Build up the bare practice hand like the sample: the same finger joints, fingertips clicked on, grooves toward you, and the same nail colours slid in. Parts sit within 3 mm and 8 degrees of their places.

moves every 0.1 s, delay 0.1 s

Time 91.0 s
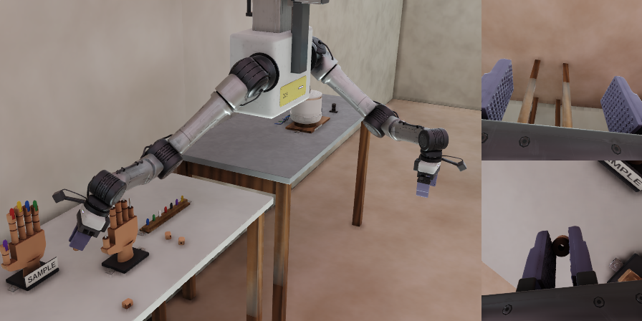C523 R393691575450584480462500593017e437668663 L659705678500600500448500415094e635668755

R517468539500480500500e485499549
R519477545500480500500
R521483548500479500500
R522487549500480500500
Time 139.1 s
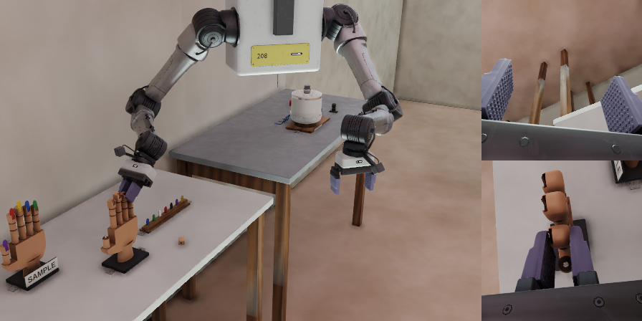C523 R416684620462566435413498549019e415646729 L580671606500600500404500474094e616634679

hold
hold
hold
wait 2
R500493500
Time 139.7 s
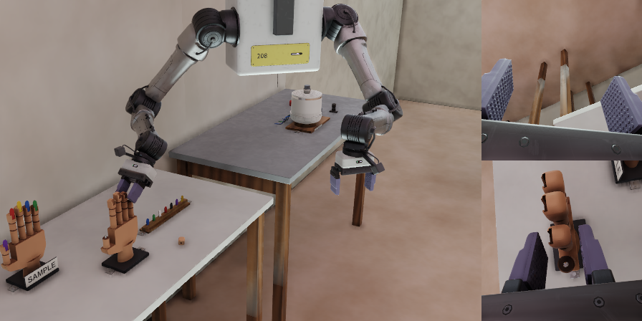C523 R416684620462566435413498549036e415646729 L580671606500600500404500474094e616634679

R500484500
R499472501500501499500
R498466504499503497500
R495477510498508494500e498497509
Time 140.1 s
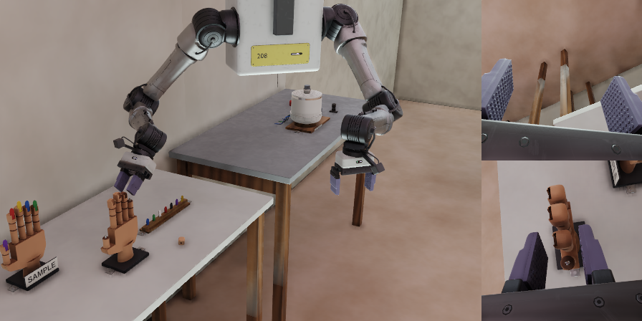C523 R416674621462567435414500550036e412643730 L580671606500600500404500474094e616634679

R492495517497513490500
R491511521495519485500
R490520522494523482500
R491523520494525481500
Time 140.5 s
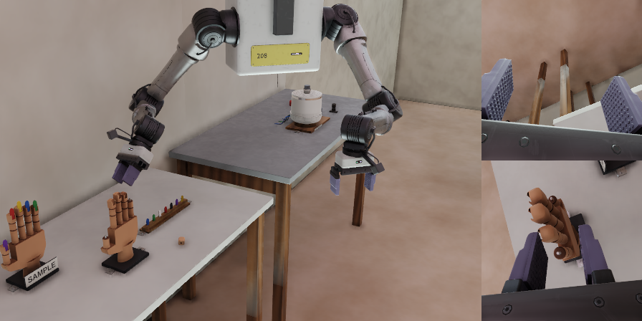C523 R413676629460569440430520569036e421649737 L580671606500600500404500474094e616634679

R492522519494525481500
R493521518493525481500e535518513
R493520517493525481500
R493520516494524481500
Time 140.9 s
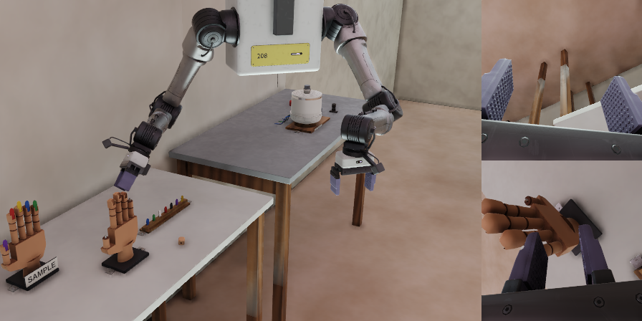C523 R410685636459574447467543584036e436657742 L580671606500600500404500474094e616634679

R494519515494524481500
R494519515494525481500
R494519515494525481500
R494518515494525481500
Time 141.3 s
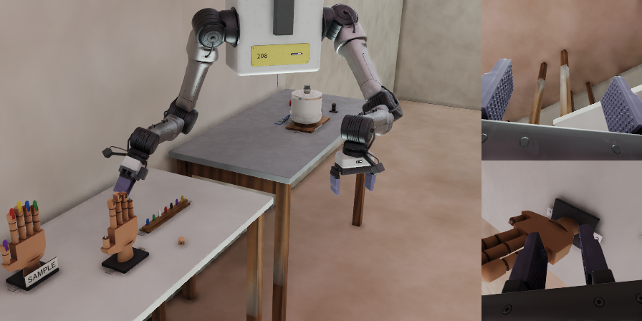C523 R408693643463580453511555583036e450662742 L580671606500600500404500474094e616634679

R494518515494524481500e525507498
R495518515494524481500e523506498
R495518515494525481500e523506496
R495518515494525481500e523505494
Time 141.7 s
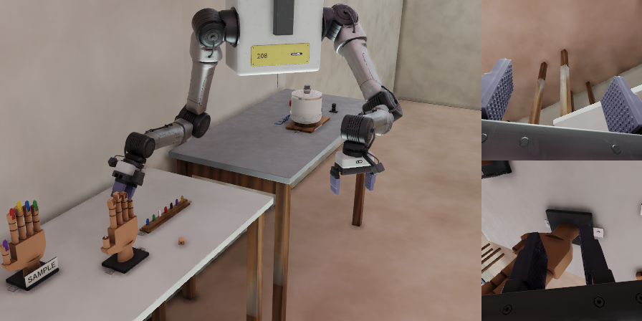C523 R406700649469584456553554566036e461665740 L580671606500600500404500474094e616634679

R495518515494525481500
R494518515494524481500
R494519515494524481500
R494520516494525481500
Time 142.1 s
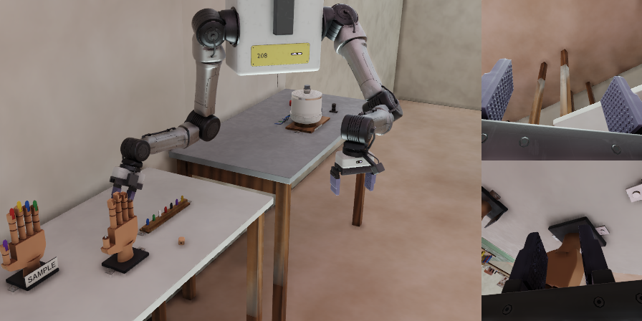C523 R404708655477587457584540536036e469667736 L580671606500600500404500474094e616634679

R494521516494525481500
R494522517494524481500
R493522518494524481500
R493522518494522483500
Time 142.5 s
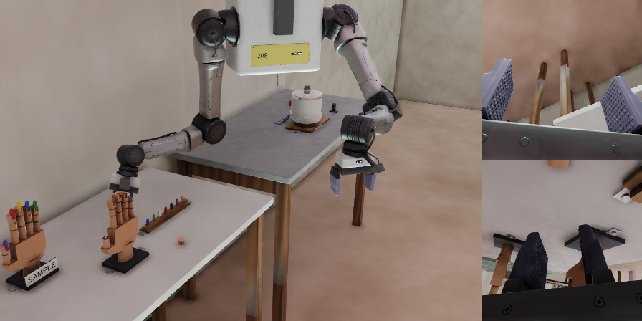C523 R401717663485588454599516499036e474668732 L580671606500600500404500474094e616634679

R493521517495519485500
R494517513497513490500
R495512509499507495500
R497506505
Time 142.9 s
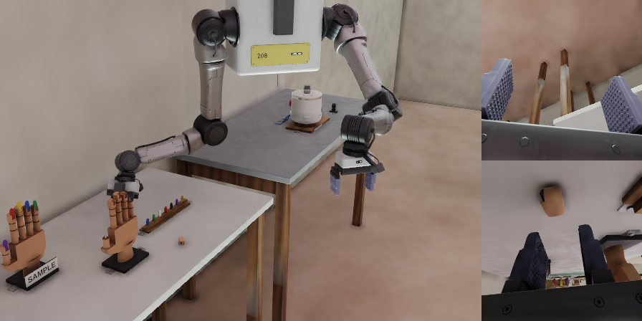C523 R399724668489587451598500479036e474668731 L580671606500600500404500474094e616634679

hold
R500500500500500500500
hold
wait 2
R500503500
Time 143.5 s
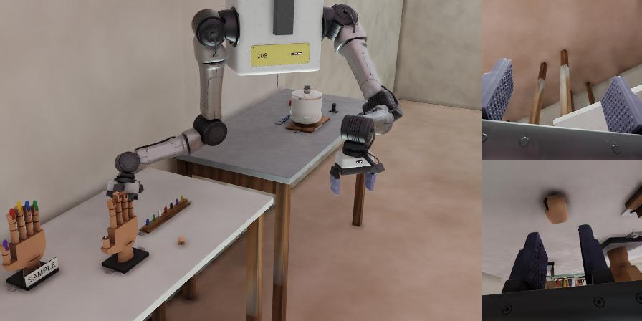C523 R399725669489587451598500478036e474668731 L580671606500600500404500474094e616634679

R500508500
R500513500500499500500
R500516500500499500464
R500514501
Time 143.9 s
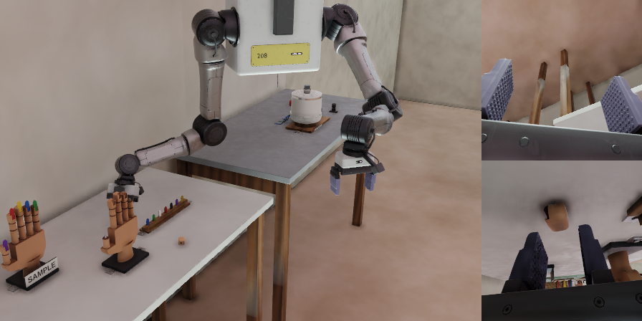C523 R399729669490587451598500479036e473668730 L580671606500600500404500474094e616634679

R500509500
R500504500
hold
hold
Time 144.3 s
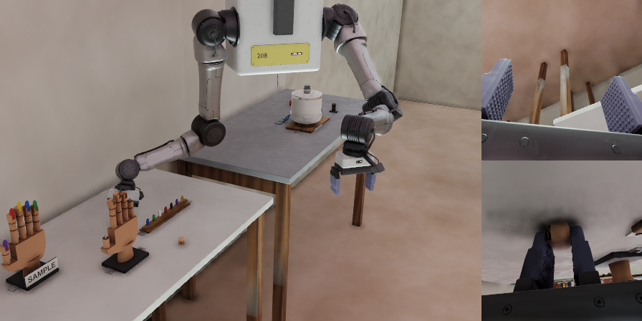C523 R399732669490587451598500479019e472668729 L580671606500600500404500474094e616634679

hold
hold
R501494500
R502487498501497500500e498499506
R504482496506490500500
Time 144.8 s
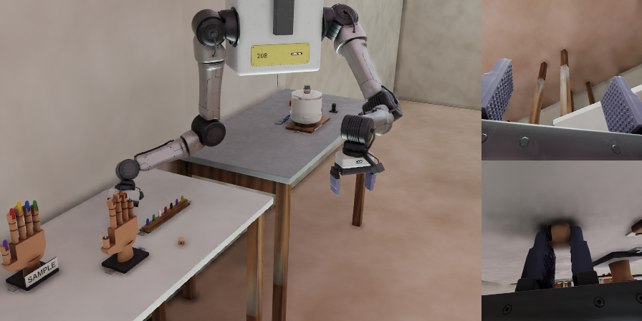C523 R399731669490587451598500480019e473668730 L580671606500600500404500474094e616634679

R506479493510482500500
R507478491513476500500
R508479490514473501500
R508481491515472503500
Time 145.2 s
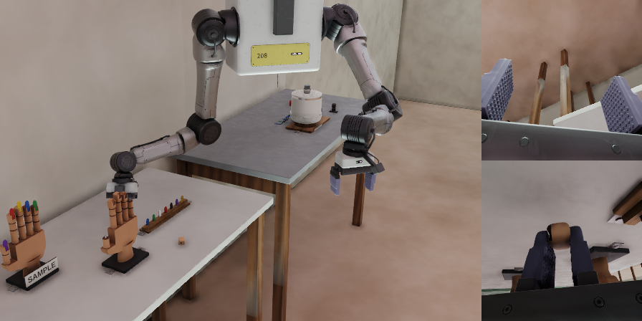C523 R402722666502593464600501507019e464667732 L580671606500600500404500474094e616634679

R508482491515472504500
R507483491515472506500
R506484491514473507500
R506485491512473508500
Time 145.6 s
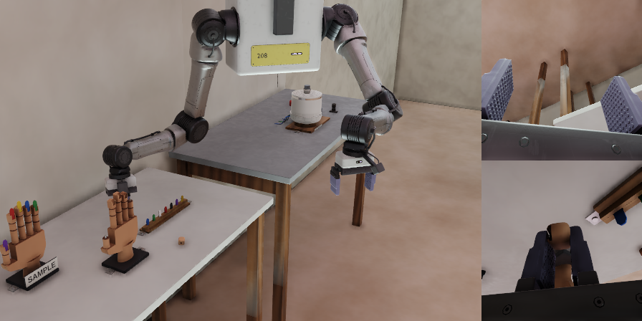C523 R405715662506599487589501546019e452665731 L580671606500600500404500474094e616634679

R505485491512472509500e472492497
R504485491511472510500e472491497
R503485490510473511500e474491496
R504486489508473512500
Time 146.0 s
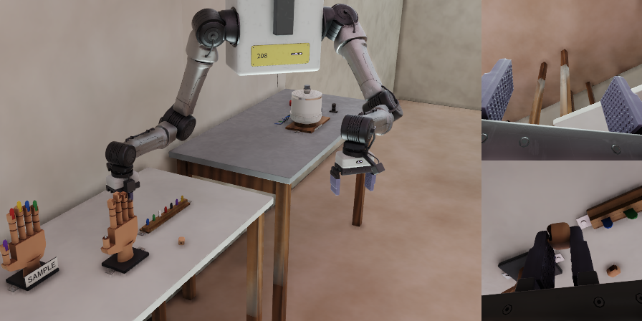C523 R407709658494600505564500577019e441662730 L580671606500600500404500474094e616634679

R504486489507472513500
R504485489505472514500
R503485489504473515500
R503485487502473515500
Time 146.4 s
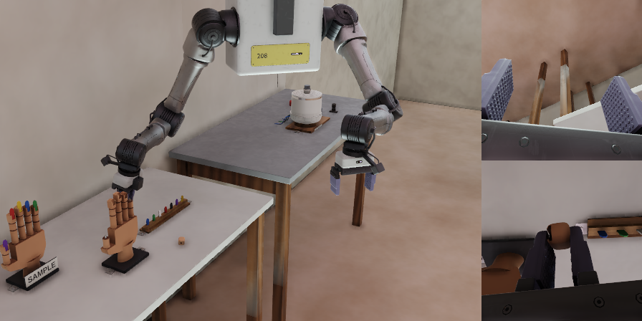C523 R408702653472596509529500596019e433658730 L580671606500600500404500474094e616634679

R504485486501472515500e476486500
R504485486500472515500e475484501
R504485486499473515500e476484502
R505484485497473514500
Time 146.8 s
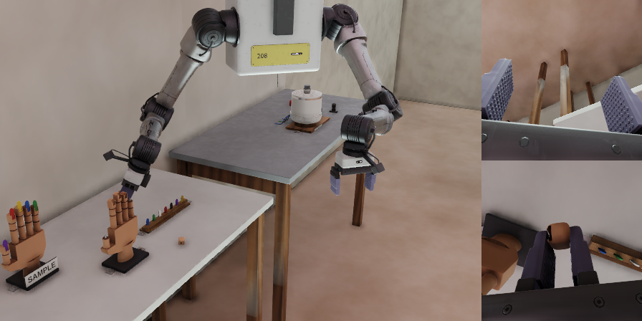C523 R409696648451587496490499599019e423652731 L580671606500600500404500474094e616634679

R506483484495472514500
R506483483493472514500
R507483482492473513500e478480504
R509482481491473512500e477478503
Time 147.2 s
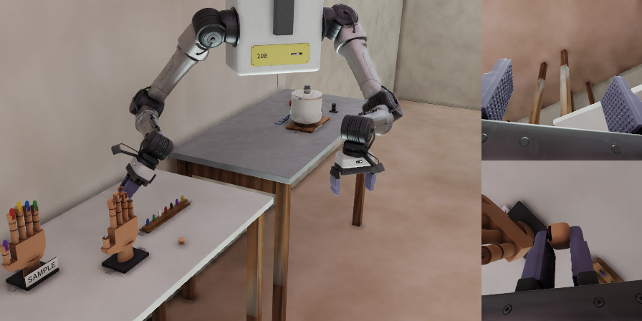C523 R411690642441576472456499590019e416646733 L580671606500600500404500474094e616634679

R510481480490472511500
R511482479489473510500
R513484478489474509500
R513489479491480506500e489489495
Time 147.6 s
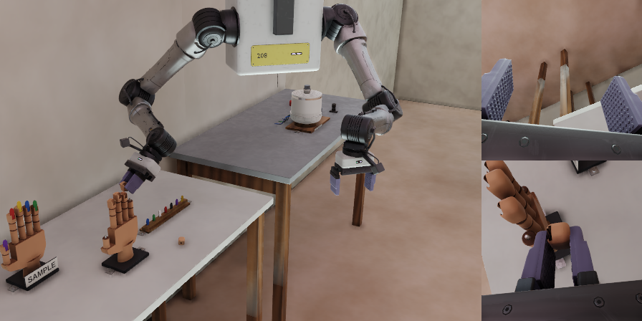C523 R415682632448558438422499563019e407637734 L580671606500600500404500474094e616634679

R511497482493486504500e494495492
R507506488496493502500e501503494
R504511493
R501509498
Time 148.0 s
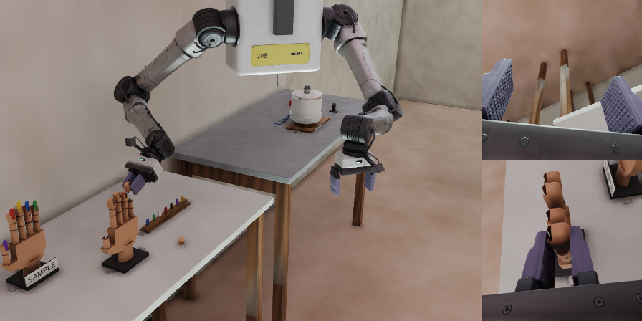C523 R419682625457550425413498549019e406637732 L580671606500600500404500474094e616634679

hold
hold
hold
R500503500
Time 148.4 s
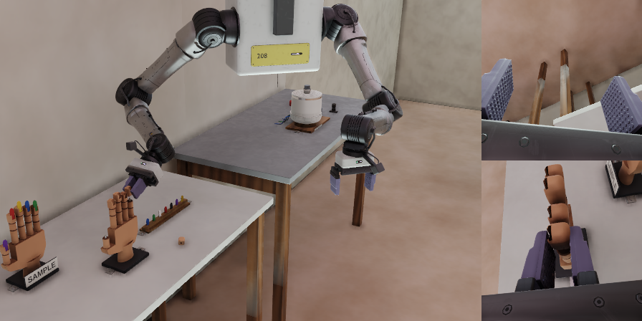C523 R419683625457550425413498549019e407637731 L580671606500600500404500474094e616634679

R500506501
R500507501
R500506501
R500504501
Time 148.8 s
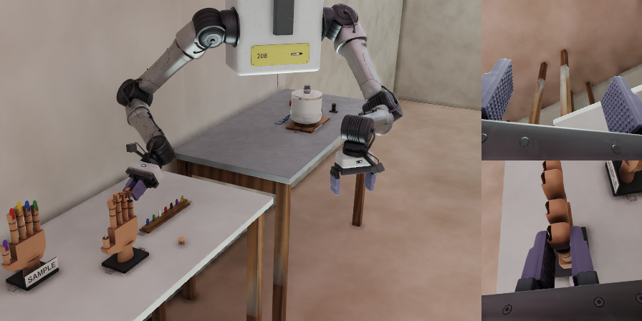C523 R419685625457550425413498549019e408638732 L580671606500600500404500474094e616634679

R501502501
R500502499
R499502498
R499505499
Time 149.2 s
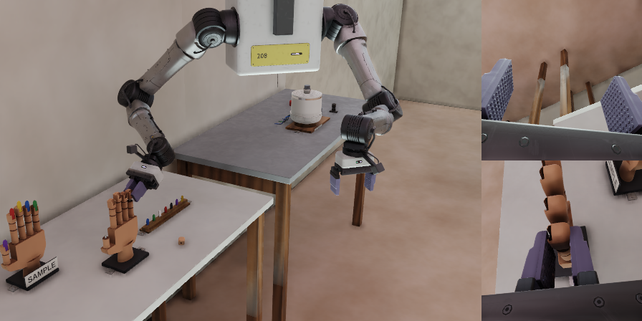C523 R419686625457550425413498549019e408639732 L580671606500600500404500474094e616634679

R500508500
R500512501501500499500
R499513500
hold
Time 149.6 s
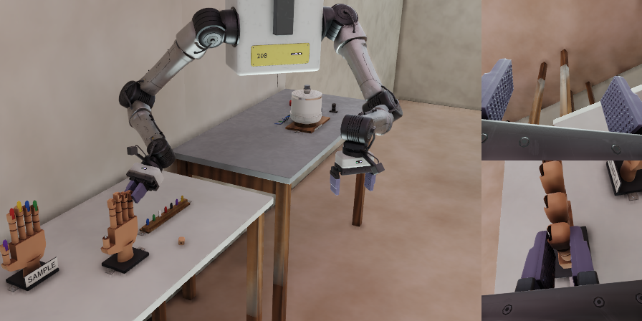C523 R419688625457549424413499548019e410640732 L580671606500600500404500474094e616634679

hold
R499507500
R499504500
R499502500
R499500500
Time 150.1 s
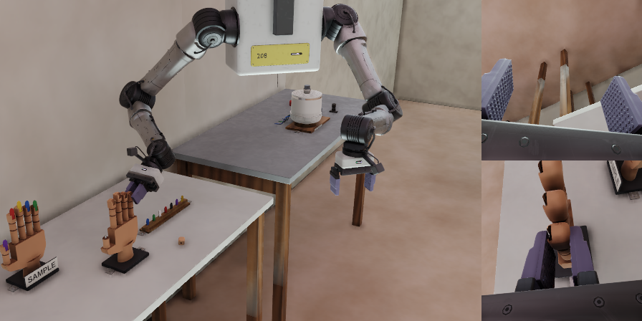C523 R419688625457550424413499548019e409640732 L580671606500600500404500474094e616634679

R499499500
hold
hold
R499500500500500500517
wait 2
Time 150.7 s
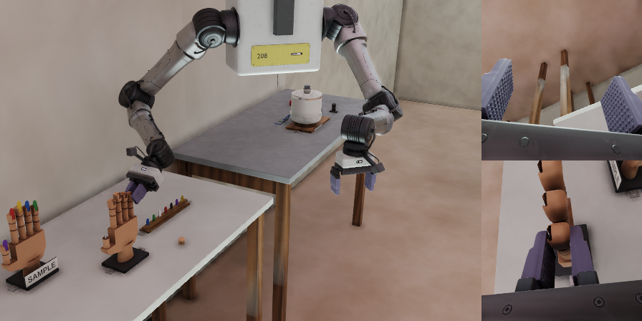C523 R419688625458551425412499548019e409639732 L580671606500600500404500474094e616634679

hold
hold
hold
hold
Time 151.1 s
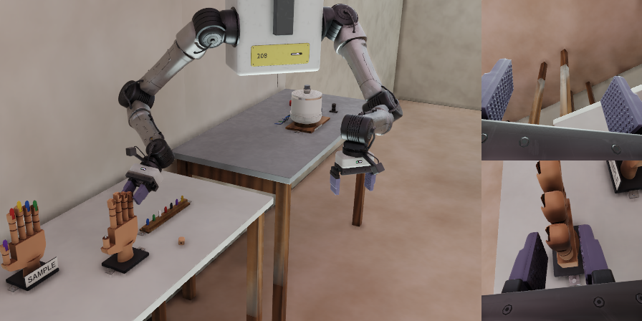C523 R419688625458551425413499548036e409639732 L580671606500600500404500474094e616634679

hold
Re493494493
Re484484484
Re478476476
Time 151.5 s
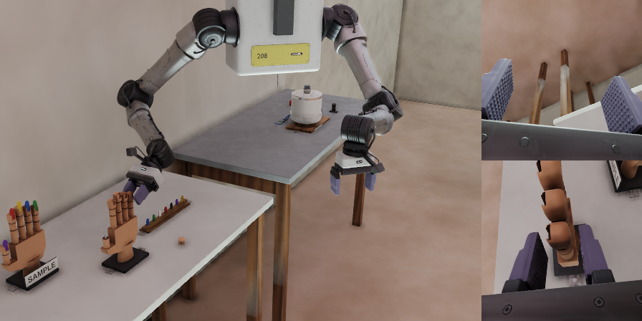C523 R419688625458551425413499549036e408639731 L580671606500600500404500474094e616634679

R500500499e478474472
Re480474471
Re483475470
Re485475470
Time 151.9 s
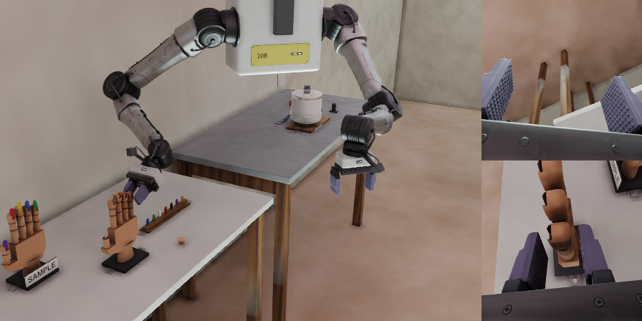C523 R419688625458550425413499548036e397626719 L580671606500600500404500474094e616634679

Re488476470
Re491477470
R500498500e493479473
R500491500e494481481
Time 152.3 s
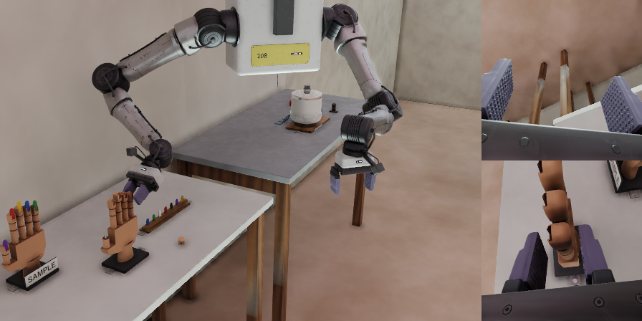C523 R419688625457550425413499549036e393619710 L580671606500600500404500474094e616634679

R501485501501501500500e494483489
R505483504502503499500e496487493
R509486507505507497500
R513495510510514494500
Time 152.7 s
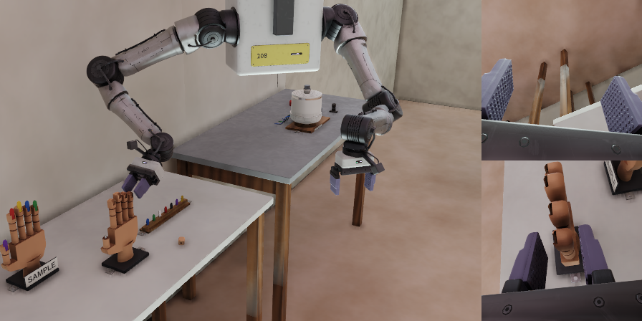C523 R421681627455554429415499553036e390611703 L580671606500600500404500474094e616634679

R514504511513520491500
R514511512515524488500
R513513512515525486500
R512513512514525484500
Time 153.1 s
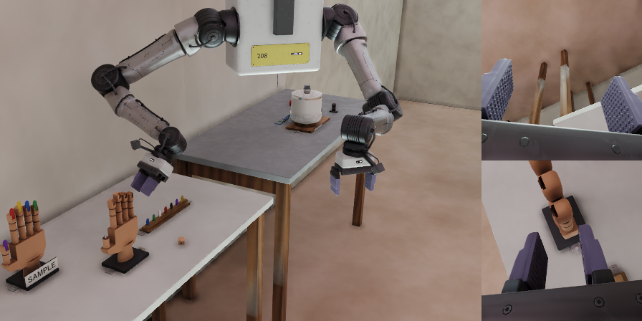C523 R426684631448573457436499577036e395622704 L580671606500600500404500474094e616634679

R512513511513525483500e514523500
R511512510511525482500
R511511509510525482500
R512511509508525481500
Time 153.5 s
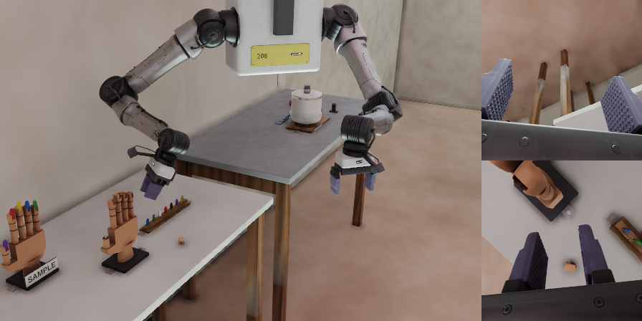C523 R431689635459590486467499594036e401631704 L580671606500600500404500474094e616634679

R513511509506525480500
R513510508504526480500
R513510507502526479500
R513510506500525479500e513516522
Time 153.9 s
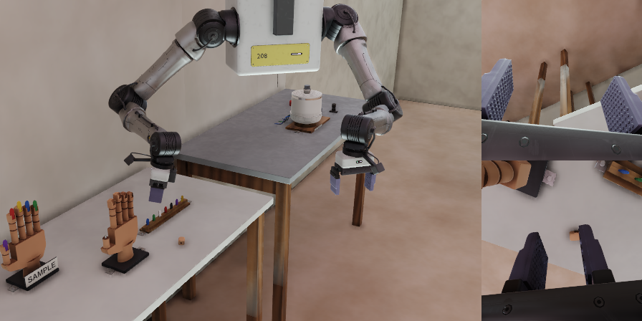C523 R437694638486599501503499600036e407640710 L580671606500600500404500474094e616634679

R512509506498525480500e513515525
R512508504496525480500e516517528
R513509504494525480500e519519532
R513508503492525481500
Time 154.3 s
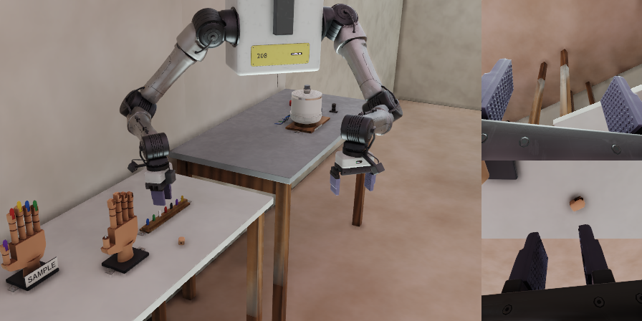C523 R443697639515599494538500592036e415647721 L580671606500600500404500474094e616634679

R512508503491525482500
R511508502489525482500
R511508502487525483500
R510508502486525485500
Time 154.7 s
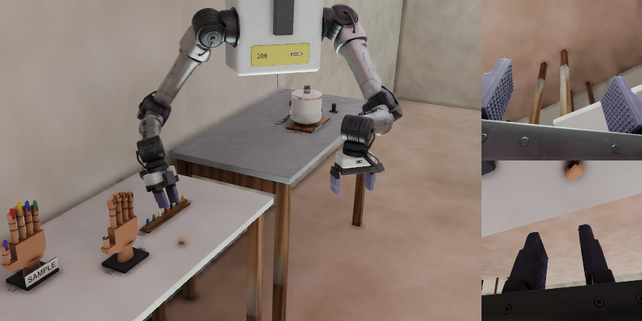C523 R447700640532590469569500573036e428654736 L580671606500600500404500474094e616634679

R510509501485526486500
R509509500483526487500
R508510501482525489500
R507511502482525491500
